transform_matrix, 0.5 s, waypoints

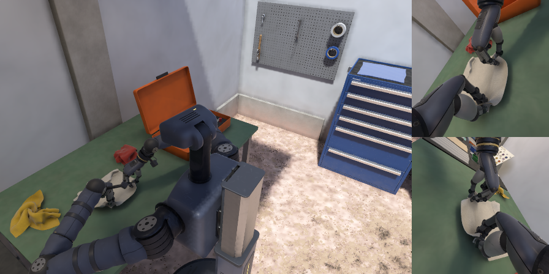R 480 -44 838, 3 6 -100, 50 86 6, 0, tips 16 41 122, 24 55 124, 6 54 124, -10 43 56, -22 42 51. L 479 94 843, 0 0 -100, -73 68 0, 1, tips 14 -33 125, 24 -48 125, 6 -50 125, -10 -43 56, -22 -42 51. Base. Camera -342 559 1803, 45 -68 -58, -83 -55 1
right matrix: -0.863 0.504 0.033 0.480 0.505 0.861 0.056 -0.044 -0.001 0.065 -0.998 0.838; gripper: 0.000; thumb: 0.016 0.041 0.122; index: 0.024 0.055 0.124; middle: 0.006 0.054 0.124; ring: -0.010 0.043 0.056; little: -0.022 0.042 0.051
left matrix: -0.680 -0.733 0.000 0.479 -0.733 0.680 0.001 0.094 -0.001 0.000 -1.000 0.843; gripper: 0.001; thumb: 0.014 -0.033 0.125; index: 0.024 -0.048 0.125; middle: 0.006 -0.050 0.125; ring: -0.010 -0.043 0.056; little: -0.022 -0.042 0.051
base: 0.000 0.000 0.000

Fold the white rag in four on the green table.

right matrix: -0.850 0.525 0.040 0.481 0.526 0.848 0.070 -0.043 0.003 0.081 -0.997 0.852; thumb: 0.016 0.043 0.121; index: 0.023 0.054 0.124; middle: 0.006 0.052 0.123; ring: -0.011 0.043 0.056; little: -0.021 0.041 0.051
left matrix: -0.680 -0.733 0.018 0.480 -0.734 0.680 -0.013 0.097 -0.002 -0.022 -1.000 0.858; gripper: 0.000; thumb: 0.016 -0.047 0.121; index: 0.022 -0.043 0.123; middle: 0.006 -0.046 0.123; ring: -0.011 -0.042 0.056; little: -0.021 -0.041 0.051
